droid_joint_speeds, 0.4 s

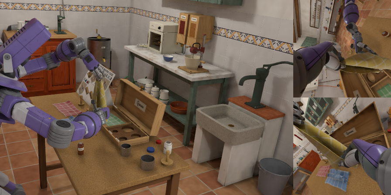R joints 96 63 -82 107 140 -20 16, 516 -77 196, -18 94 -30, 98 17 -8, 0, tips 14 38 126, 21 48 125, 4 49 126, -13 47 122. L joints 122 24 -61 96 84 -73 -33, 547 -45 372, 57 -4 -82, 7 100 0, 0, tips 15 -40 125, 21 -48 125, 6 -47 125, -13 -47 122. Torso joints 411. Base. Camera -39 -1528 877, 48 80 -35, 87 -49 8

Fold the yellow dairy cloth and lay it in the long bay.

[0.00, 0.00, 0.00, 0.00, 0.00, 0.00, 0.00, 1.00, 0.007, 0.037, -0.026, -0.003, -0.022, -0.012, 0.000, -0.012, -0.006, 0.000, 0.000, 0.000, 0.00, 0.00, 0.00, 0.00, 0.00, 0.00, 0.00, 1.00, 0.000, 0.000, 0.000, 0.000, 0.000, 0.000, 0.000, 0.000, 0.000, 0.000, 0.000, 0.000, 0.000, 0.000, 0.000, 0.000]
